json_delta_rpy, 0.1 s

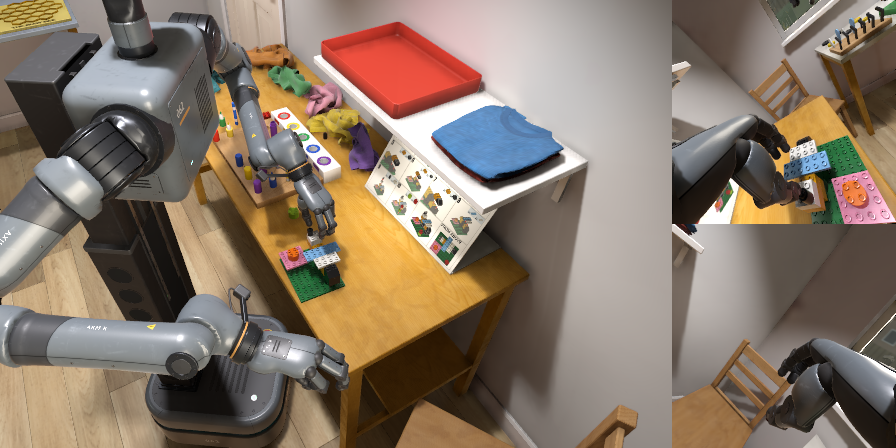R 419 -413 297, 47 -6 -88, 87 -15 47, 44, tips 17 16 124, 26 77 125, 6 77 125, -13 40 67. L 348 70 142, 8 -8 -99, -74 67 -12, 44, tips 16 -17 124, 26 -77 125, 6 -77 125, -13 -41 66. Base. Camera 465 -776 1045, -5 69 -72, 100 8 1

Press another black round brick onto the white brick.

{"right": {"grip": 0.47}, "left": {"position": {"x": 0.2, "y": -0.3, "z": -0.4}}}
